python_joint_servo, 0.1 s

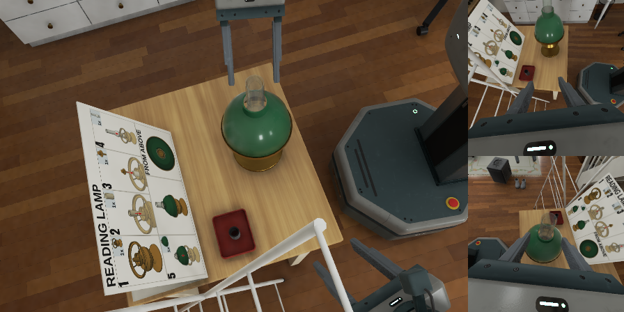R joints 77 26 -46 100 -87 89 -12, 621 -9 292, 9 65 -76, 99 -14 0, 82. L joints 59 69 -26 105 -68 93 -31, 544 375 282, 23 -60 -77, -94 -35 0, 65. Torso joints 552. Camera 681 417 923, 1 -38 -93, -98 16 -8
right.servo_j([1.340, 0.454, -0.797, 1.748, -1.524, 1.560, -0.206])
right.gripper.move(0.082)
left.servo_j([1.034, 1.204, -0.455, 1.841, -1.189, 1.627, -0.545])
left.gripper.move(0.065)
torso.move(0.552)

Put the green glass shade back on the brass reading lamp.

right.servo_j([1.348, 0.552, -0.719, 1.764, -1.433, 1.632, -0.246])
left.servo_j([1.022, 1.208, -0.455, 1.844, -1.192, 1.618, -0.551])
torso.move(0.556)
